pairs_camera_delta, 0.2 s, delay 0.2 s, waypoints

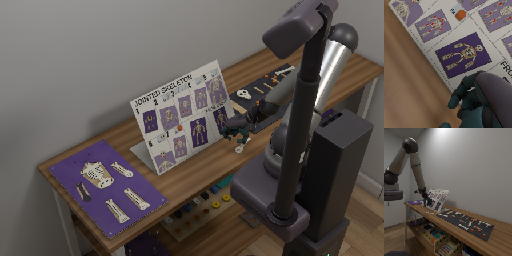R 162 52 1900, -1 76 65, -90 -29 32, 11, tips 17 28 106, 18 65 108, 7 43 74, -10 40 66, -22 40 59. Base. Camera 1364, 0 -75 -66

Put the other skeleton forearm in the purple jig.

position x=+53 y=-17 z=+42 rotation rx=+0.1 ry=+5.1 rz=+4.5 grip=-1 thumb thumb_x=+0 thumb_y=+0 thumb_z=+0 index index_x=+0 index_y=+0 index_z=+0 middle middle_x=+0 middle_y=+0 middle_z=+0 ring ring_x=+0 ring_y=+0 ring_z=+1 little little_x=+1 little_y=+0 little_z=+1 | base forward=+0 left=-1 turn_left=+0.0
